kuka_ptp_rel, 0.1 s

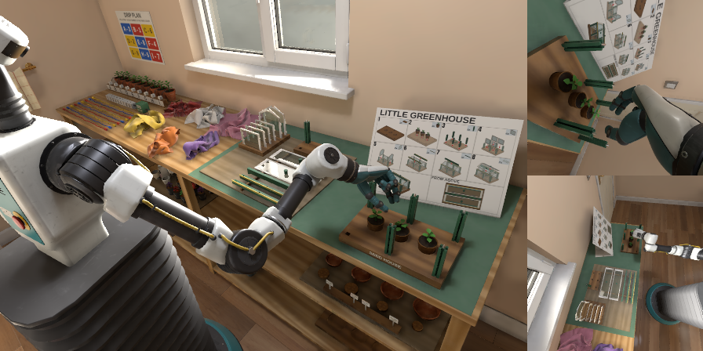R joints 19 39 82 -10 -68 0, 477 -630 938, -19 -69 -69, 96 -27 1, 30, tips 15 24 124, 24 69 125, 6 69 126, -10 40 66, -21 39 60. Torso joints 354. Base. Camera -244 -749 1555, 67 47 -58, 50 -86 -13

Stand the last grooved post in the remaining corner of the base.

PTP_REL {A1 0.05, A2 -0.10, A3 0.08, A4 -0.13, A5 -0.11, A6 -0.04}
GRIP(29.9)
SET_base({forward 7.2, left 5.1, turn_left 0.61})
